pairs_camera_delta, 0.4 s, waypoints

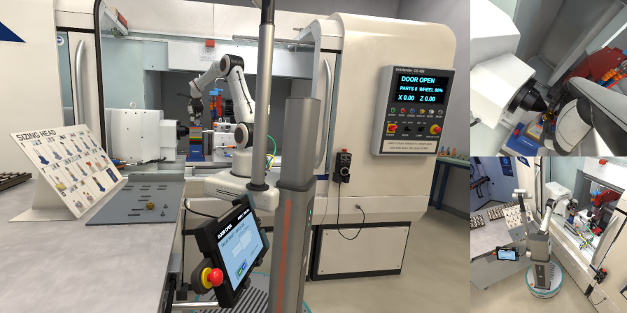R -310 -227 1618, -9 97 22, -17 -23 96, 10, tips 22 43 155, 25 85 157, 9 63 99, -14 59 88, -30 58 79. Base. Camera 1273, 4 -98 -20

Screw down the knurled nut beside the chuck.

position x=-1 y=+1 z=-1 rotation rx=+0.0 ry=+0.0 rz=-0.1 grip=+7 thumb thumb_x=-5 thumb_y=-4 thumb_z=-1 index index_x=+7 index_y=+4 index_z=+0 middle middle_x=+0 middle_y=+0 middle_z=+0 ring ring_x=+0 ring_y=+0 ring_z=+0 little little_x=+0 little_y=+0 little_z=+0
